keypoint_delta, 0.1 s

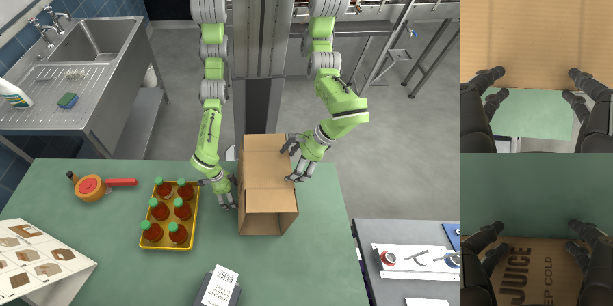R -35 869 403, 31 95 -8, 0 9 100, 88, tips 18 -52 147, 18 52 147, -18 52 147, -18 -51 146. L 165 649 406, -42 91 0, -2 -1 100, 87, tips 18 52 147, 18 -52 147, -18 -50 147, -18 48 147. Base. Camera 897, -4 82 58, 100 5 0

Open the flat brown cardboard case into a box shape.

R511504504538478487546485496t500500500i500500500m500500500r500499500 L486501501505503497507501497t500500500i500500500m500498499r500499500 B500500500
